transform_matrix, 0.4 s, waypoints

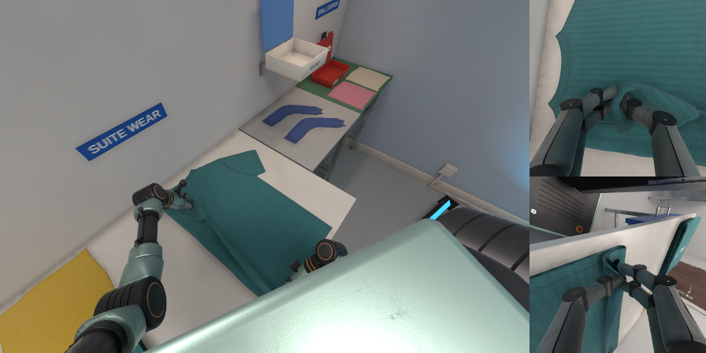R 170 -102 841, -12 72 -69, -42 59 69, 0, tips 0 -2 141, 12 10 146, -12 4 144. L 632 112 851, 36 -29 -89, -84 -51 -18, 0, tips 0 8 144, 12 -8 145, -12 -8 145. Base. Head -22 54. Camera 120 -29 1605, 54 -22 -81, -38 -92 0
right matrix: -0.900 -0.420 -0.117 0.170 -0.369 0.592 0.716 -0.102 -0.232 0.688 -0.688 0.841; gripper: 0.000; thumb: 0.000 -0.002 0.141; index: 0.012 0.010 0.146; middle: -0.012 0.004 0.144
left matrix: 0.397 -0.845 0.359 0.632 -0.813 -0.505 -0.289 0.112 0.426 -0.177 -0.887 0.851; gripper: 0.000; thumb: 0.000 0.008 0.144; index: 0.012 -0.008 0.145; middle: -0.012 -0.008 0.145
base: 0.000 0.000 0.000
head: -0.393 0.944

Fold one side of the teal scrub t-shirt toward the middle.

right matrix: -0.899 -0.423 -0.116 0.170 -0.369 0.587 0.720 -0.102 -0.236 0.690 -0.684 0.841; thumb: 0.000 0.004 0.139; index: 0.012 0.000 0.141; middle: -0.012 -0.002 0.142
left matrix: 0.398 -0.842 0.365 0.632 -0.811 -0.509 -0.289 0.112 0.429 -0.181 -0.885 0.850; thumb: 0.000 -0.004 0.138; index: 0.012 0.000 0.141; middle: -0.012 0.001 0.142
